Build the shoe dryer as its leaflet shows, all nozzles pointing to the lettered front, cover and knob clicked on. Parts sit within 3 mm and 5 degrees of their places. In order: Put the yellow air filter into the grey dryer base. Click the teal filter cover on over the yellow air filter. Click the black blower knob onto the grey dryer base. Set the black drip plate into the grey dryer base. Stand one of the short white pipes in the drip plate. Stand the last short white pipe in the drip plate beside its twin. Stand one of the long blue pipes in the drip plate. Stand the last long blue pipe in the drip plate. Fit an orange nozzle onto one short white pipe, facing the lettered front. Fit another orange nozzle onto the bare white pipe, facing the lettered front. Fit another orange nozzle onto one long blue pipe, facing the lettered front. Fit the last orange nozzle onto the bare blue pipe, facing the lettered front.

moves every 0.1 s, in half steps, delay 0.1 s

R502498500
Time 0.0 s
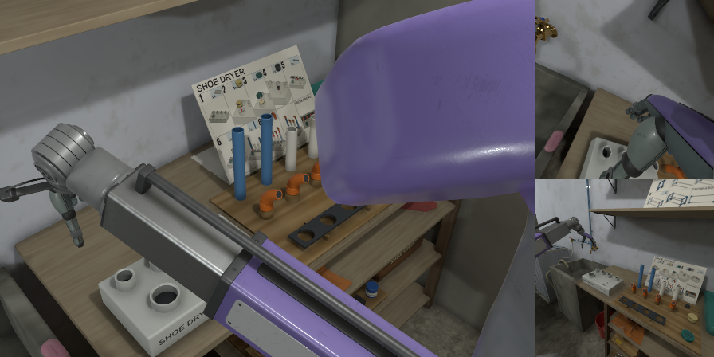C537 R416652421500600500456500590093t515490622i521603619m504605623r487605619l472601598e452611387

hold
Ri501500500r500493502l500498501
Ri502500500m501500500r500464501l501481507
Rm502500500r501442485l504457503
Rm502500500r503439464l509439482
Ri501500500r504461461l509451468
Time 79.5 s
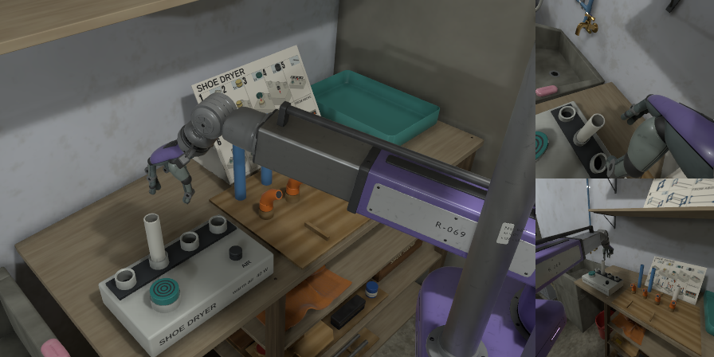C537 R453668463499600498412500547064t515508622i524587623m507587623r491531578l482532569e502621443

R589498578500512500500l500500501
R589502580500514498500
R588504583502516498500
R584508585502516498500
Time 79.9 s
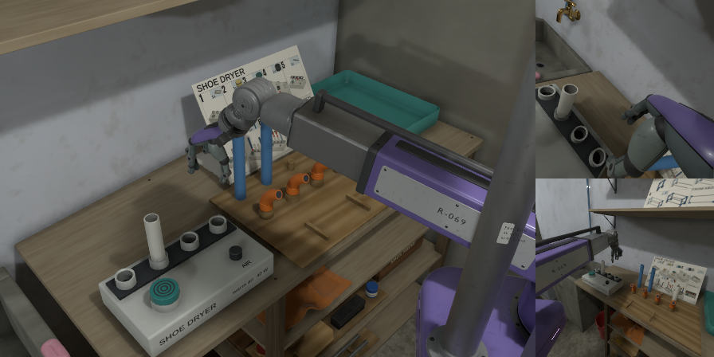C537 R471667479499600498416500554064t515508622i524587623m506587623r491531578l482532570e518620454

R582510584500516498500
R580510584500518498500
R578510586502518498500
R575510587502518500500
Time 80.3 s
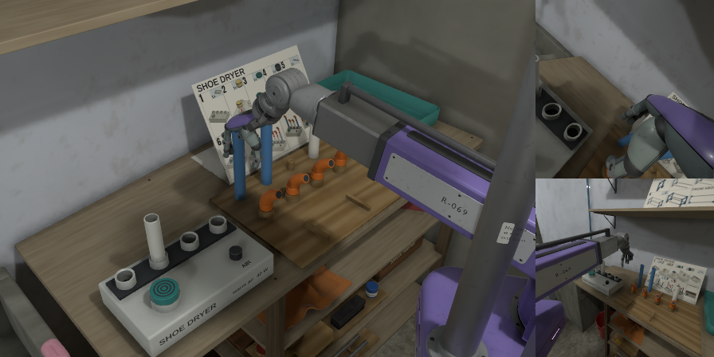C537 R490669499499600498424501565064t515508622i524587623m506587623r491531578l482532570e534623469

R575512589502520500500
R573514591500520498500
R572514593500520498500
R568514594502518498500
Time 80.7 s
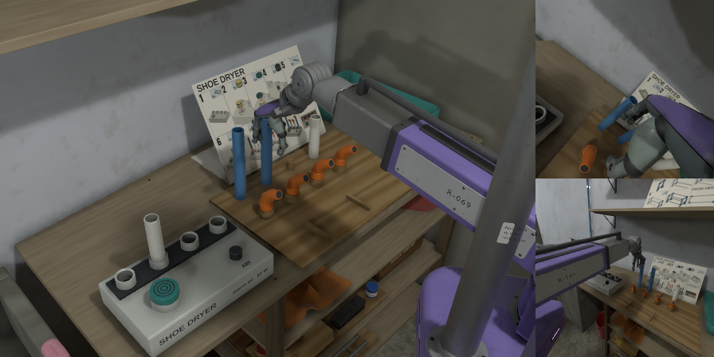C537 R503672515499600498433500574064t515508622i524587623m506587623r491531578l482532570e542625479

R568516596502518498500
R563516597502518498500
R561516599502518498500
R559516600502516498500
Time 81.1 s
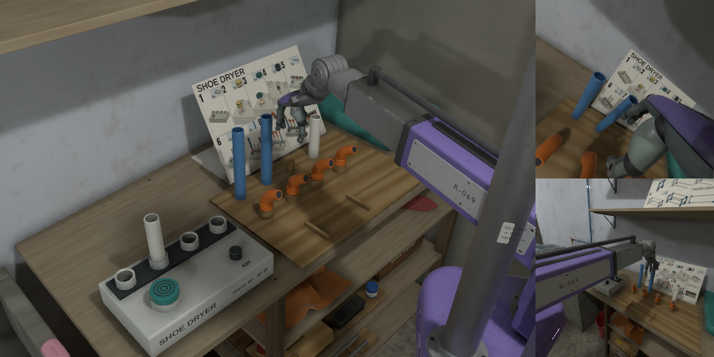C537 R519676538499600499444501583064t515508622i524587623m506587623r491531578l482532570e552628498

R554516602502516500500
R550514603502516500500
R545516606502514498500
R541518605502512498500
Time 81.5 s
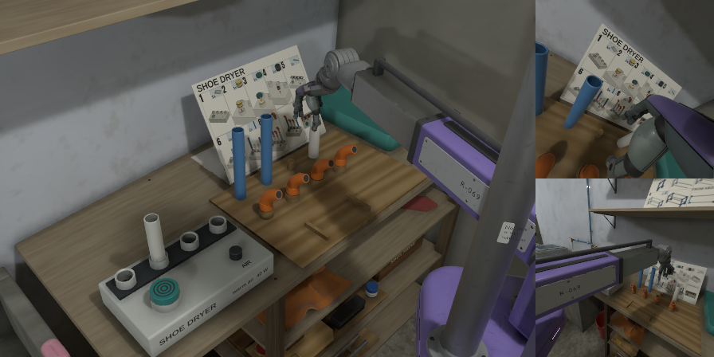C537 R530680559500600499454500589064t515508622i524587623m506587623r491531578l482532570e558631517

R533518598502510500500
R526518588502508500500
R517518572
R511520553500502500500
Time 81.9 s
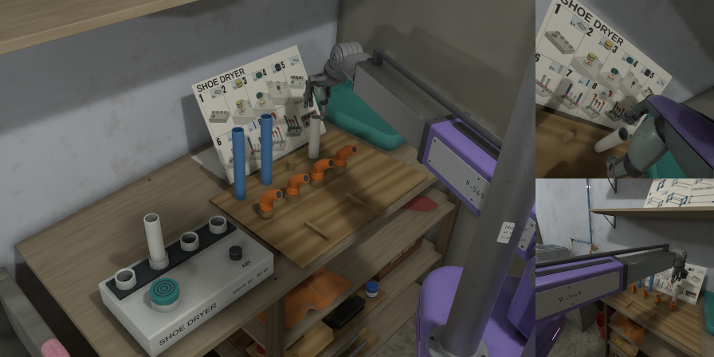C537 R535684578500600500459500591064t515508622i524587623m506587623r491531578l482532570e560634530

R505518529
R504514513
R502506500
hold
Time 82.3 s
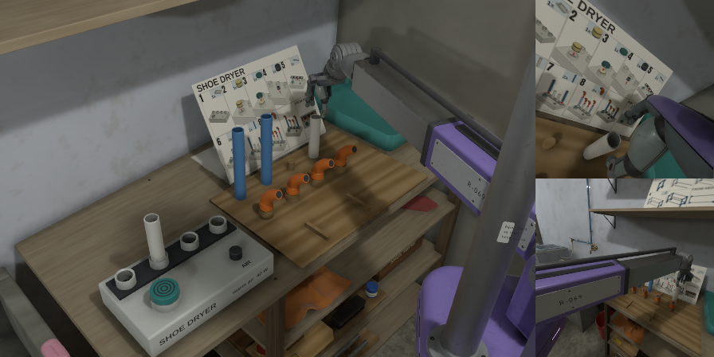C537 R537688586500600499460501592064t515508622i524587623m506587623r491531578l482532570e561638538

hold
hold
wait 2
R499496496
R499496494
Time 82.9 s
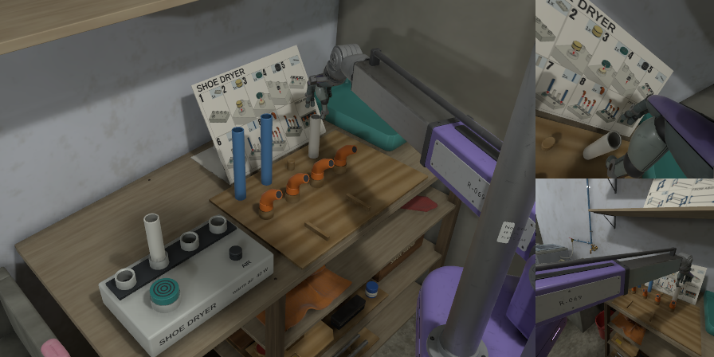C537 R537688586500600499460500592064t515508622i524587623m506587623r491531578l482532570e561638538

hold
hold
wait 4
R502506498t500504500i500498500m500496500
R502516498t500507500i500495500m500493500
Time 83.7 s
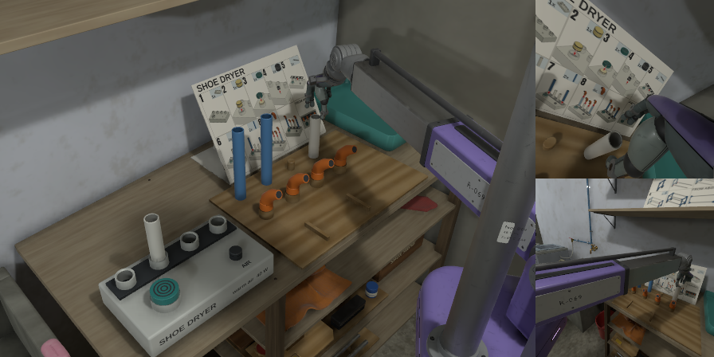C537 R536688585500600500460500592064t515508622i524587623m506587623r491531578l482532570e561638538

R502532498t500510500i500492500m500490500
R501542496502502500500t500510500i500490500m500489500
R501538496i500491500m500489500
R500524498t500505500i500491500m500489500
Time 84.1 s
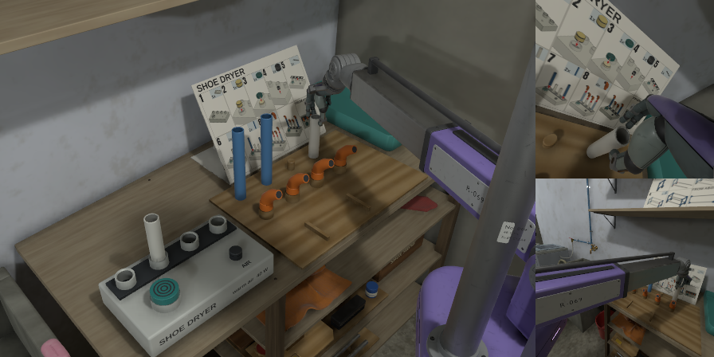C537 R536696585500600500461500592043t515519622i524577623m506575623r491531578l482532570e561643538

R502512498t500504500i500492500m500494500
R502502498t500504500i500492500m500495500
Rt500506500
hold
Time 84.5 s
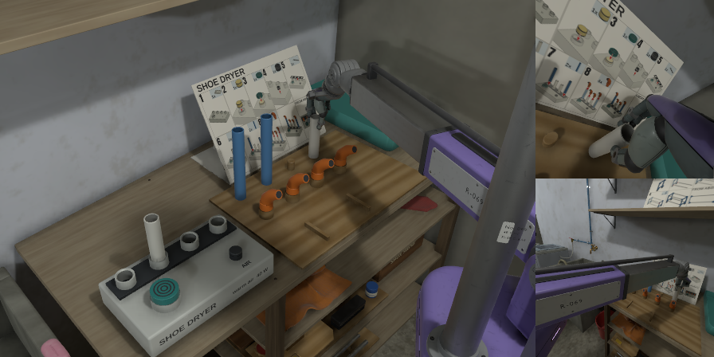C537 R537698585500600500461500592029t515523622i524567623m506567623r491531578l482532570e561647537

Rt500503499i499496499m500497499
Rt501511496i498491498m500493497r500499497l501500498
Rt502519493i498487497m499489495r500499496l501499496
Rt502523492i498488497m499489496r500499496
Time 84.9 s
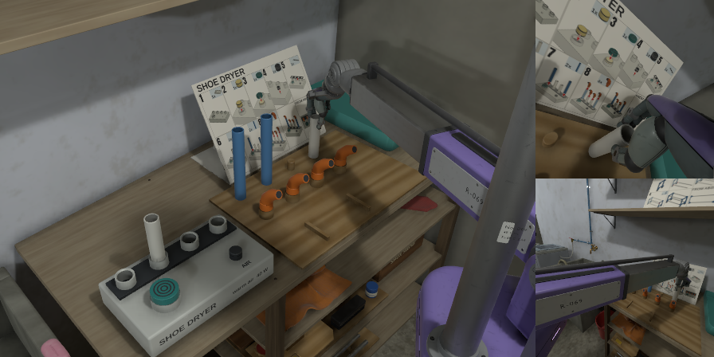C537 R537698585500600500461500592025t515525622i524565623m507565623r491531577l482532569e561647537

Rt502523492i498487497m499489496r500499496l501499496
R502486498r500499496l501500496
R502472498r500499496
R501454496r500499496l501500496
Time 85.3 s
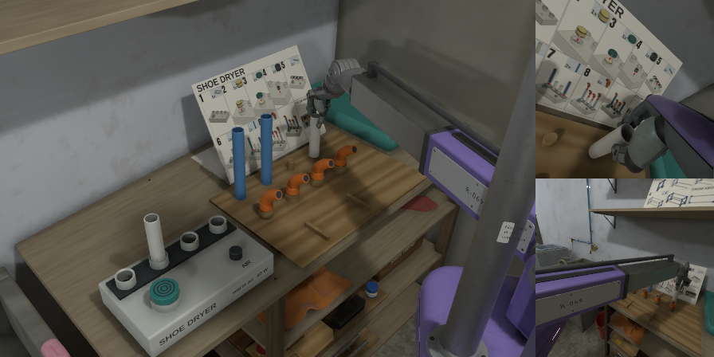C537 R537697585500600500461500592024t515526622i523564623m506564622r492530573l483531563e561646537

R499440494r500499496l501500496
R495430483
R487426469r500499496l500500497
R474430444
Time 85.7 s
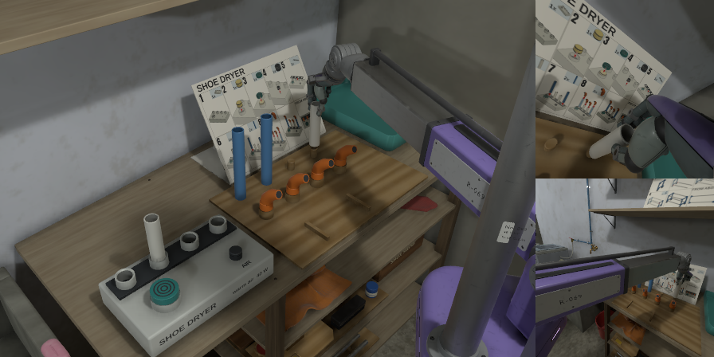C537 R535683582500600500461499592024t515526622i523564623m505564622r492528568l484531559e559634534

R464438422500498500500t501522492r500500496
R456448408500494500500
R453456404500488500500
R451466403498482500500
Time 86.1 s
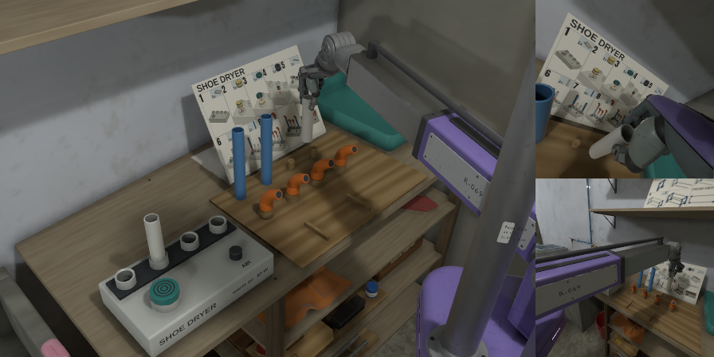C537 R527673568500600501458499591024t515526622i523564623m505564623r492528566l483531557e555626523

R449472403498478500500r500501497
R447474403500474500500
R447478403500470500500
R443484400498468502500
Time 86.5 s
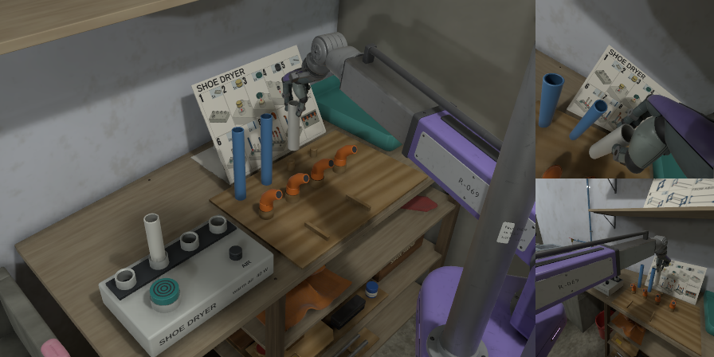C537 R517668548500600501444499583024t515526622i523564623m505564623r492529564l483531557e549621507

R443486402498468502500
R443488404500468502500
R443490404500468500500
R441492404498468500500
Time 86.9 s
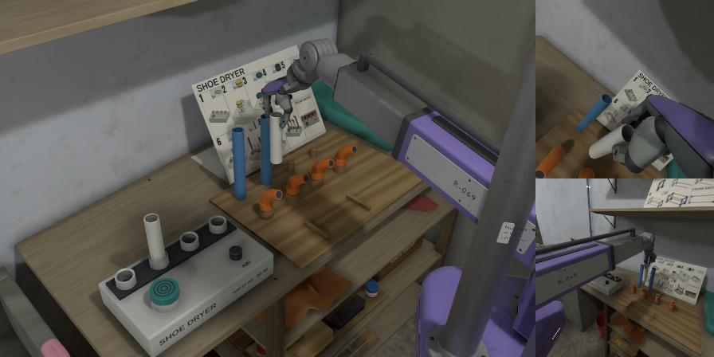C537 R505666528500600501427499568024t515526622i523564623m505564623r492529564l483531557e543619493

R438494405498470502500
R438496405498474502500
R438498407500478502500
R436500407500482500500
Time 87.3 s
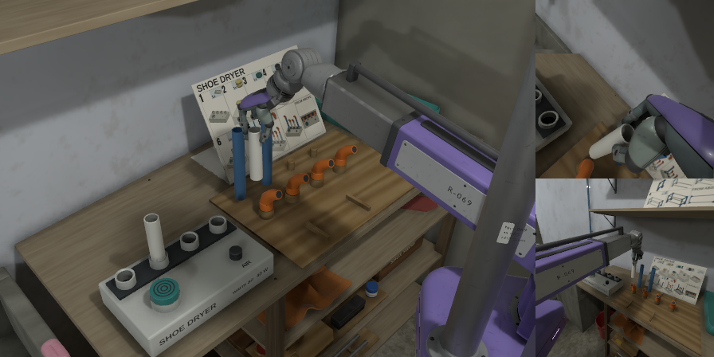C537 R490665506500600501414500551024t515526622i523564623m505564623r492529564l483531557e533619477

R434502408500486500500
R431502410
R431504412
R430508416498500502500
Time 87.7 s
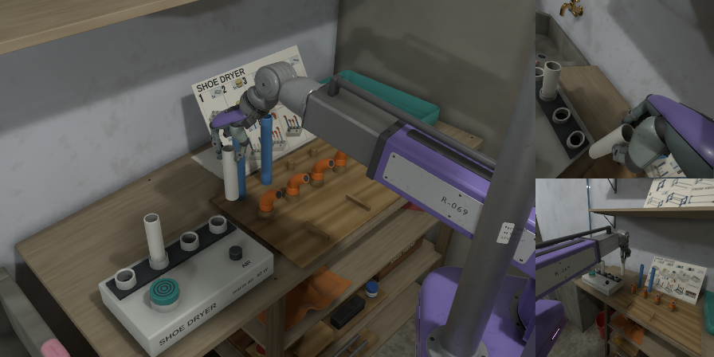C537 R477666490500600501411500546024t514526622i523564623m505564623r492529564l483531557e525619466

R429510420
R434512429
R439514436
R450516452
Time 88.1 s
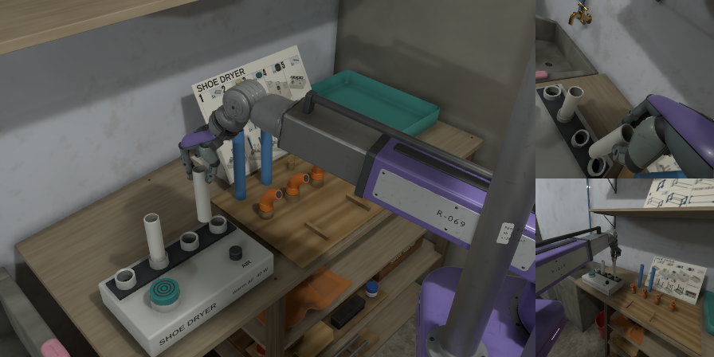C537 R463668474500600500411500546024t514526622i523564623m505564623r492529564l483531557e512621453

R461518466
R479518482
R493516493
hold
